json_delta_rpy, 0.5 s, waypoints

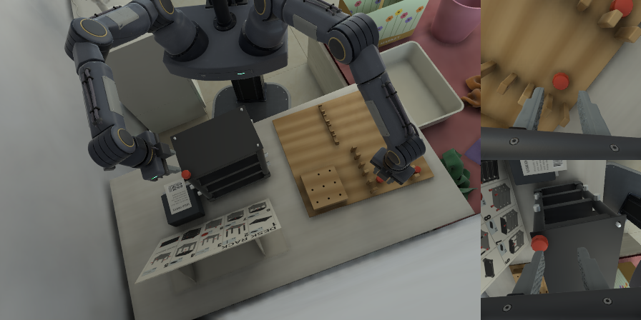R 584 -70 352, -20 18 -96, -92 -36 12, 40. L 540 537 73, 0 1 -100, 67 74 1, 40. Base. Camera 852 252 1092, -34 -17 -93, -5 98 -17

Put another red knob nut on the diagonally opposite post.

{"right": {"position": {"x": 10.8, "y": 11.6, "z": -4.3}, "rotation": {"roll": -4.5, "pitch": -10.4, "yaw": 48.3}}, "left": {"position": {"x": -1.0, "y": 6.0, "z": -5.1}, "rotation": {"roll": -0.3, "pitch": 0.0, "yaw": 1.6}}}
